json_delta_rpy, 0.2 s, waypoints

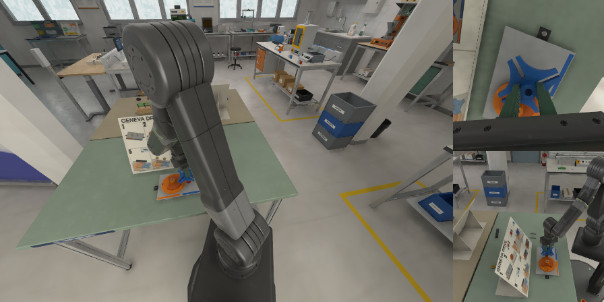R 317 292 88, 0 0 -100, -68 -73 0, 25. Base. Camera -89 17 674, 70 13 -70, 19 -98 0

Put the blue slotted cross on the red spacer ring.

{"arm": {"position": {"x": -0.6, "y": -0.3, "z": -22.5}, "rotation": {"roll": 0.2, "pitch": 0.0, "yaw": -0.6}, "grip": 0.00}}
